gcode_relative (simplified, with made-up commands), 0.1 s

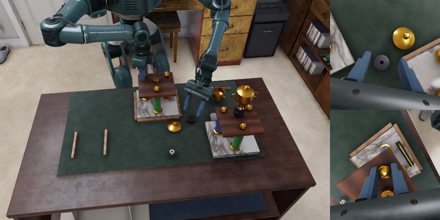R 403 -151 174, 1 -1 -100, -68 73 -1, 24. L 608 -33 78, 24 -47 -85, -89 -46 0, 53. Base. Camera 1184 -499 925, -57 33 -76, 51 86 -1

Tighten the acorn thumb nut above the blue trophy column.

T1 G91 G1 X0.0 Y0.0 Z0.0 A0.0 B0.0 C-11.2 S11.4
